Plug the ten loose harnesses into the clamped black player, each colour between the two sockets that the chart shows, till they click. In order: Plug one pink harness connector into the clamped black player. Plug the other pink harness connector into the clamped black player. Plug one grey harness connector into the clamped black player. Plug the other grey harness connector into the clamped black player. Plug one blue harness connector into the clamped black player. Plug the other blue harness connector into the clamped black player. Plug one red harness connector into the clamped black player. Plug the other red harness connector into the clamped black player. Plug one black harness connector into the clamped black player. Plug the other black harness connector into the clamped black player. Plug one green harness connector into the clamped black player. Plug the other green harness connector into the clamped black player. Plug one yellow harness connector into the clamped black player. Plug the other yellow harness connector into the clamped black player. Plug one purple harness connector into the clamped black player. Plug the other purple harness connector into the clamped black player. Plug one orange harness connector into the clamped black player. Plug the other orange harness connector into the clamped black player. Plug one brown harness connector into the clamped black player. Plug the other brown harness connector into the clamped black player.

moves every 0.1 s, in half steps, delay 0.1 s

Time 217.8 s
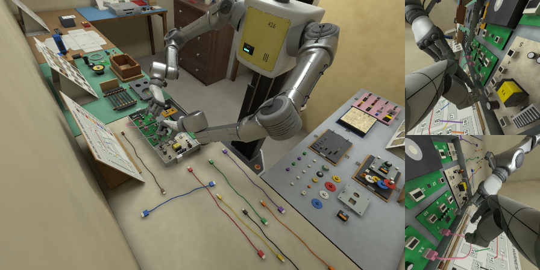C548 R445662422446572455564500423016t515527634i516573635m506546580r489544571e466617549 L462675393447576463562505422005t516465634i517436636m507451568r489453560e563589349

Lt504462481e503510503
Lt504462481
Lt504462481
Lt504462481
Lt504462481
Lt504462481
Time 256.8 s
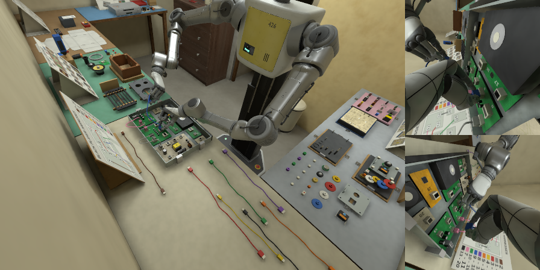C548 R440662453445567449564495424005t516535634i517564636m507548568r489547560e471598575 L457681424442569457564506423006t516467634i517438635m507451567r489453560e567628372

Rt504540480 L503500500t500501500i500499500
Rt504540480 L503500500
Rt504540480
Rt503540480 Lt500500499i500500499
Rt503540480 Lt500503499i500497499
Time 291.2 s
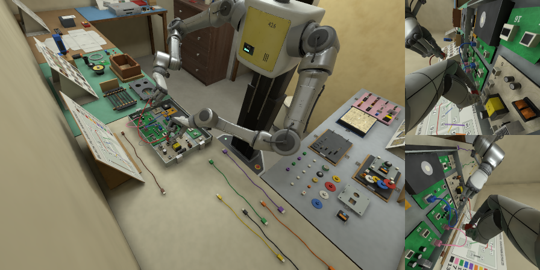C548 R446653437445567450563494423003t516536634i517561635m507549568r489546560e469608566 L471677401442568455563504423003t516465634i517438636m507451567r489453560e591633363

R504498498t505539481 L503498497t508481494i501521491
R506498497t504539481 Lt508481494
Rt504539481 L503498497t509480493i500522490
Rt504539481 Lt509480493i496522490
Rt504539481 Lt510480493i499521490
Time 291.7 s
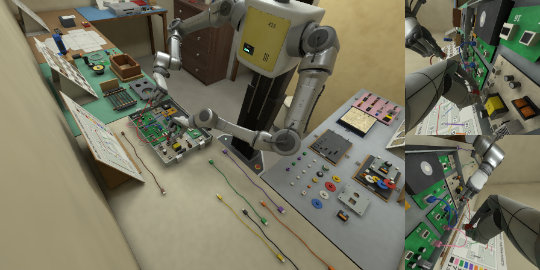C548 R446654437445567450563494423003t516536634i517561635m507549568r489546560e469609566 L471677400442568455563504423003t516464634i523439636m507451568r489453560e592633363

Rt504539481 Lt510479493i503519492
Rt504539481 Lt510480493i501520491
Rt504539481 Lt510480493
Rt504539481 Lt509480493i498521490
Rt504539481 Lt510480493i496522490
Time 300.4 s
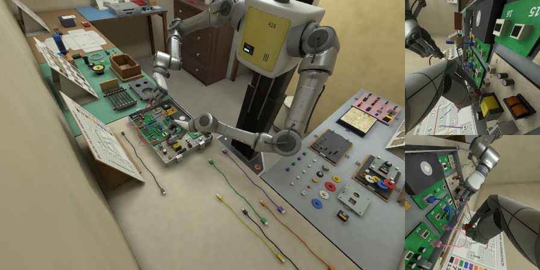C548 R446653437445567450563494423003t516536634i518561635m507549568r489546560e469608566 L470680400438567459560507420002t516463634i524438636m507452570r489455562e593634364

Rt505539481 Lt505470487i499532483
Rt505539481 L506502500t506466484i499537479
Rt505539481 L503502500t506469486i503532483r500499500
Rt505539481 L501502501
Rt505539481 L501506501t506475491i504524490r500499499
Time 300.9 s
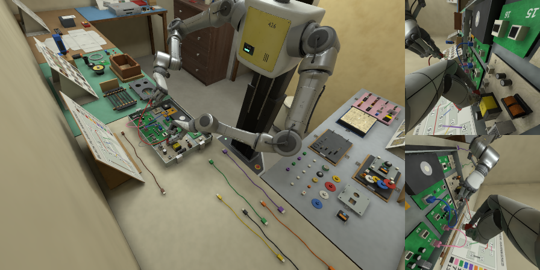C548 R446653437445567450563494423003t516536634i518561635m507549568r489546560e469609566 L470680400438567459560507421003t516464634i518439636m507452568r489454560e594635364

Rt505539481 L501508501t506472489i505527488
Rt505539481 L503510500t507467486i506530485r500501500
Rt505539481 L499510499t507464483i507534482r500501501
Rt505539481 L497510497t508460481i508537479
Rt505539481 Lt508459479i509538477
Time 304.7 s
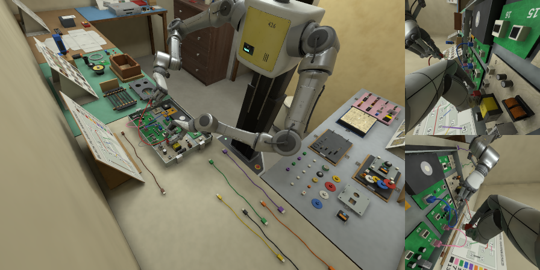C548 R446653437445567450563494423002t516536634i518561635m507549568r489546560e469609566 L470680400438567459560507420012t515469633i516428636m507453578r489456570e593635364

Rt506539481 L520474510t499506501m499500502
Rt506539481 L525458517t499505501
R499500504t506539481 L522440523499498499500t500499501
R492508512t506539481 L514432529498498496500t501495500
R482526516t506539481 L500440535498496490500
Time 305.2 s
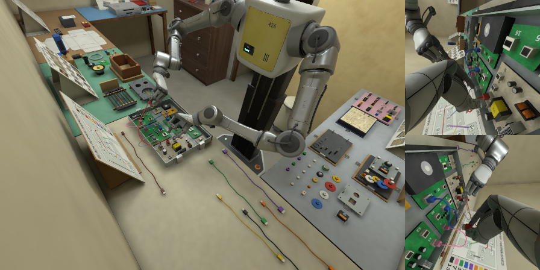C548 R446654437445567450563494423002t516536634i518561635m507549568r489546560e469608566 L475670404439567458561506421017t514474635i516428636m506453580r489456571e595632361

R475546521t506539481 L489454536498496487500
R477560519t506539481 L483470530499496489500e441472500
R482566516t506539481 L487482520500496492500t500499500
R493562510t506539481 L495490512
R500550506t506539481 L499496504
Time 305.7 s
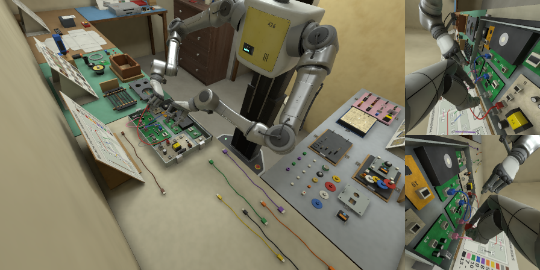C548 R440668442446567450563494423002t516536634i518561635m507549568r489546560e470609567 L472662412446572456564500423013t515470635i516428636m506453580r489456571e582625360

R503536500t506539481
R503526500t506539481
R503514500t506539481 L503498500
Rt506539481
Rt506539481
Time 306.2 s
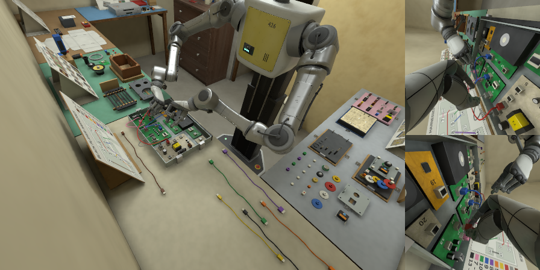C548 R440676442445567450563494423002t516536634i518561635m507549568r489546560e472613565 L471662412446572456564500423013t515470635i516428636m506453580r489456571e581625360

Rt506539481
Rt506539481i508462477
Rt506539481
Rt506539481
R503502500497502503500t506539481
R503506500496504504500t506539481
R504510501496504504500t506539481
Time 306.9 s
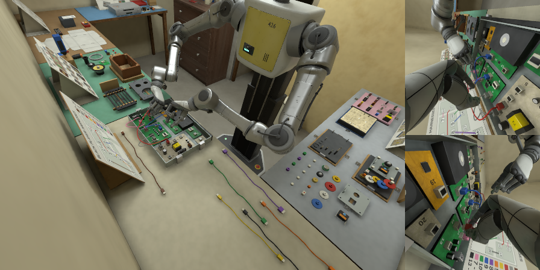C548 R440677442444566450563494422003t516536634i517561635m507549568r489546560e474616565 L471662412446572456564500423013t515470635i516428636m506453580r489456571e581625360

R503508500t506539481
R503508500t506539481
R501506499t506539481
R503506500t506539481
R503508500t506539481
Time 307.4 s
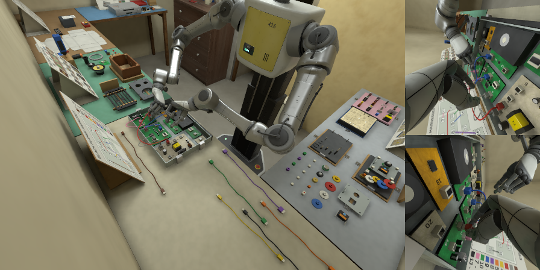C548 R440679442443565450562494422003t516536634i517561635m507549568r489546560e476619565 L471662412446572456564500423013t515470635i516428636m506453580r489456571e581625360

R503510500t506539481
R503512500t506539481
Rt506539481
Rt506539481
Rt506539481
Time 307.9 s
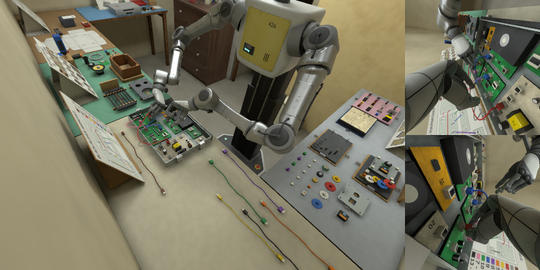C548 R440680442442564449562494422003t516536634i517561635m507549568r489546560e476619565 L472662412446572456564500423013t515470635i516428636m506453580r489456571e581625360

Rt506539481
Rt506539481
R501512501t506539481
R501516501t506539481
R503516500t506539481
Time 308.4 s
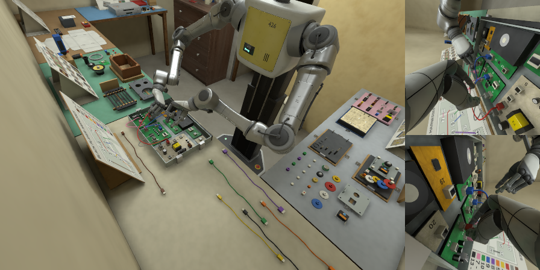C548 R440680442442564449562494422002t516536634i517561635m507549568r489546560e476619565 L472662412446572456564500423013t515470635i516428636m506453580r489456571e581625360

R501516499t506538481
Rt506539481
R504512501t506539481
Rt506539481 L501498499
Rt506539481
Rt506539481
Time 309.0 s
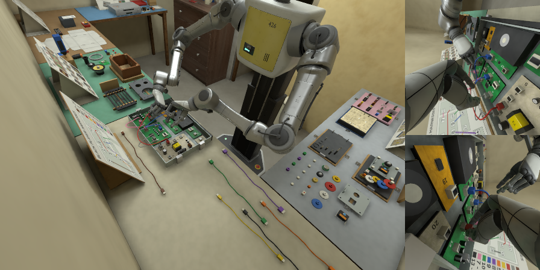C548 R440681442442564449562494422003t516536634i517561635m507549568r489546560e476620564 L472662412446572456564500423013t515470635i516428636m506453580r489456571e581625360

Rt506539481
Rt506539481
Rt506539481 Le506516511
Rt506539481 Le515536528
Rt506539481 Le522548539
Rt506539481 Le516538533
Rt506539481
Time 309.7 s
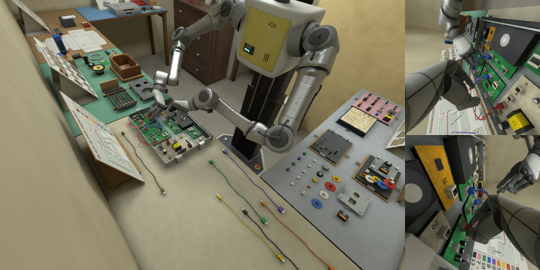C548 R440681442442564449562494422003t516536634i517561635m507549568r489546560e476620564 L472662412446572456564500423013t515470635i516428636m506453580r489456571e584631365

Rt506539481
Rt506539481
Rt506539481
Rt506539481
R503508503t506539481
R503502500t506539481
R503498500t503523492i504477490
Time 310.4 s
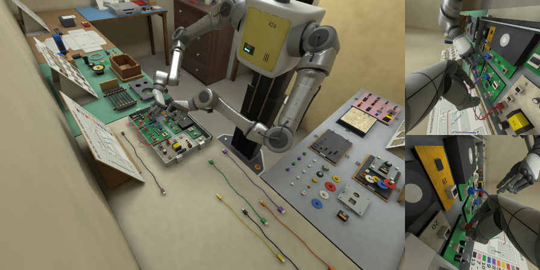C548 R440681442442564450562494422003t516536634i517561635m507549568r489546560e476620564 L472662412446572456564500423013t515470635i516428636m506453580r489456571e585634367

Rt500502499i500498499
R503500500t500499500i499500500
Ri499500500
Rt500499500i500500499
Ri500500499
Rt499496499i499503499
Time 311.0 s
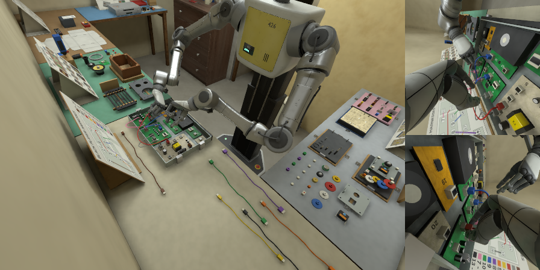C548 R440681442443565450562494422007t516533634i517564635m507549568r489546560e476619564 L471662412446572456564500423013t515470635i516428636m506453580r489456571e585634367

Rt499495500i499507500m500498504r500498505
Rt499497500i499507500m500499504
Rm500499508r500499507
R504494501m500500505r500499506 L508496494503498500500t500499500i500502500
R509488505r500499505 L519490482510492498500
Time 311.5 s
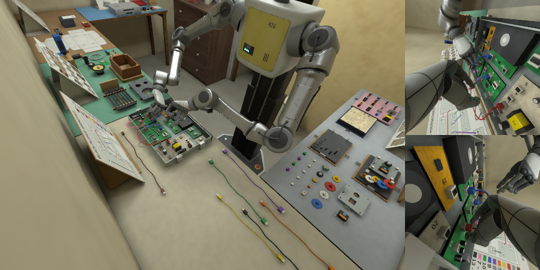C548 R440681442443565450562494422014t515529634i516571635m507547573r489544565e476619564 L471662412446572456564500423013t515470635i516428636m506453580r489456571e585634367

R517476511t500501500m500500502r500499503 L531484466518486498500
R525460517i500499501m499500502 L542476454525482499500
R529440519m499500502r500500501 L549472447528480499500
R530420511501498499500i500499500m500500502 L551472444530478497500
R530408500501494499500t500498501i500501500m500500502 L553476440531476496500
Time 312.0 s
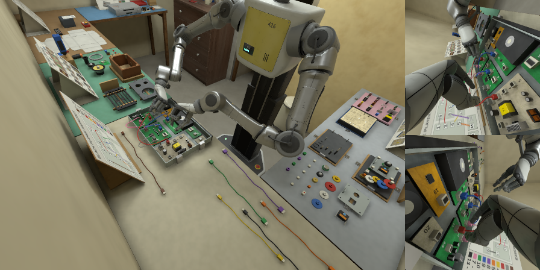C548 R444673445443565450562494422013t515530634i516572636m507547577r489543571e478617570 L480657403453580463573512433011t515469635i517430636m506453580r489456571e596634363

R526404486504492498500m500500502e465444503 L555478437532476497500
R527406470506490500500t500499500 L559484432532476497500
R535420456507488498500 L566494425531476496500
R543438441506486497500 L571504419530478497500
R552456425506484497500 L577508416530478497500
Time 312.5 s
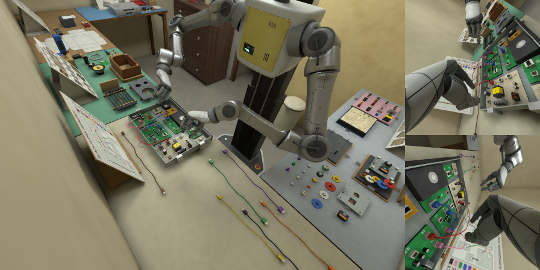C548 R452650440447567449567497426015t515529634i516573636m507547580r489543571e470604569 L495653387462590479586526456011t515469635i517430636m506453580r489456571e617631357

R557472417507484498500 L580512413531476496500
R558482412507486498500 L578512412531476496500
R560486411507486495500 L578514412531478499500
R560486414507486495500 L580514413530478497500
R555486423506488497500 L580514413531476496500
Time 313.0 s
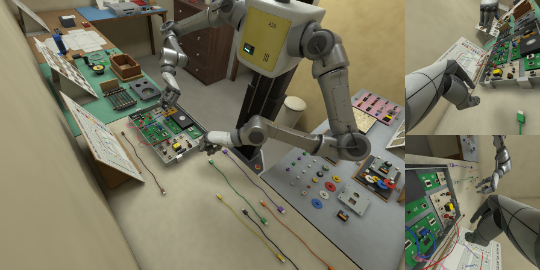C548 R466643418455572446576499435015t515529634i516573636m507547580r489543571e459607547 L516657364466594499593533483011t515469635i517430636m506453580r489456571e643621353

R545488439504490498500 L580514413531476496500
R532490459503492500500 L578514414530478497500
R516494482 L578514417530478497500
L577514419531478496500e530402473
L577514416529478494500e520412478
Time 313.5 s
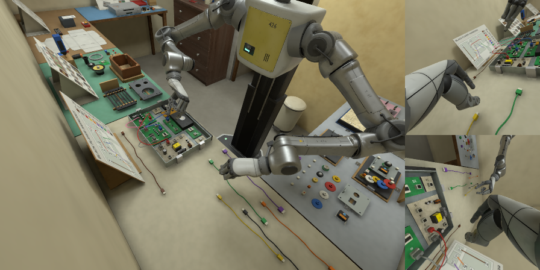C548 R477641404460574446581501442015t515529634i516573636m507547580r489543571e456609529 L537661342467592519594531512011t515469635i517430636m506453580r489456571e661601349

L574512416529478494500e521458498
L572514422531478496500
L568518432532478497500
L561522439532478497500
L550528448532478497500
